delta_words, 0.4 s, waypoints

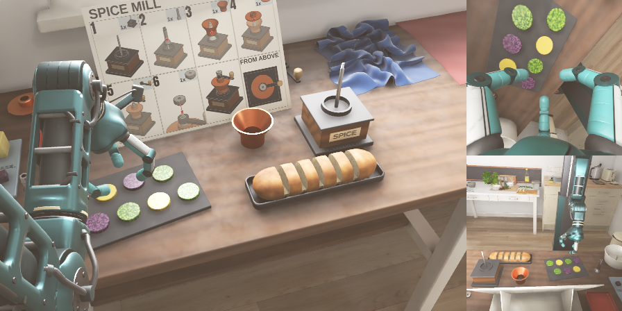R -211 565 530, 16 99 -3, 34 -9 -94, 57, tips 0 -37 143, 32 18 143, -32 18 143. Base. Camera 681, -2 70 71, 100 3 0

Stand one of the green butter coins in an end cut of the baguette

R right 4 down 61 away 1 tipaway 0 open 1t500500500i500500500m500500500 B500500500
